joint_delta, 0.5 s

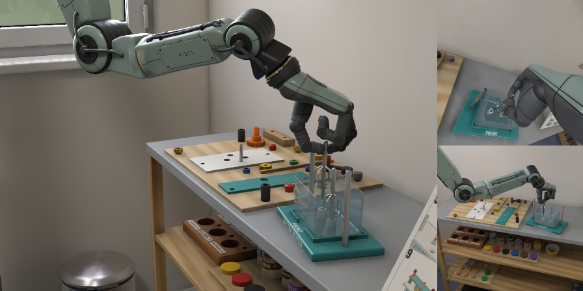R joints 53 23 81 20 -67 -30, 538 -461 144, 6 -3 -100, 91 -40 7, 0, tips 22 45 129, 25 65 131, 8 54 76, -14 51 67. Torso joints 828. Camera 3 -1412 477, 31 91 -28, 94 -33 -1

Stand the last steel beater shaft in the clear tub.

R501493487509526489500t504524485i505477483m500500500r500500500
